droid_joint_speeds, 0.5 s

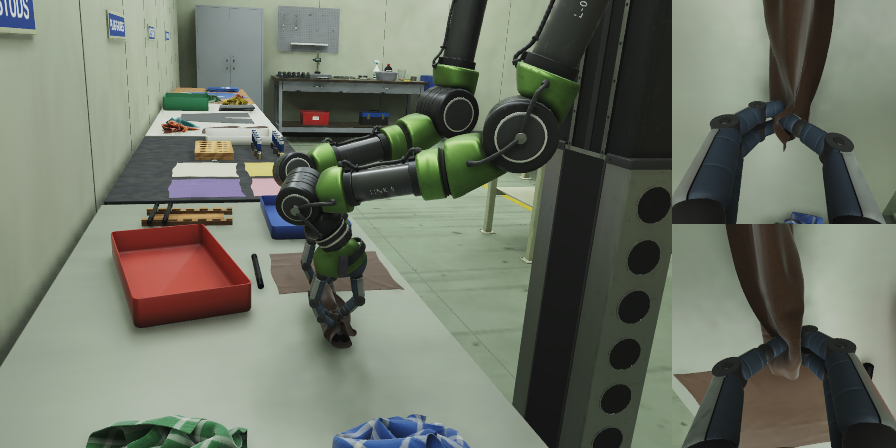R joints -8 0 77 13 -114 12, 383 -146 862, 4 8 -100, 100 -9 3, 0, tips 0 -4 142, 12 7 145, -12 7 145. L joints -27 10 65 18 -110 21, 395 15 863, 2 -9 -100, -100 9 -3, 0, tips 0 3 142, 12 -8 145, -12 -9 145. Torso joints 832. Base. Camera 609 937 1316, -21 -93 -29, -98 21 4

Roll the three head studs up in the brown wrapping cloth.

[-0.01, -0.07, 0.17, 0.00, -0.02, 0.02, 1.00, 0.000, 0.000, 0.000, 0.000, 0.000, 0.000, 0.000, 0.000, 0.000, -0.02, -0.08, 0.19, -0.02, -0.04, 0.04, 1.00, 0.000, 0.000, 0.000, 0.000, 0.000, 0.000, 0.000, 0.002, -0.001, 0.000, 0.000, 0.000, 0.000]
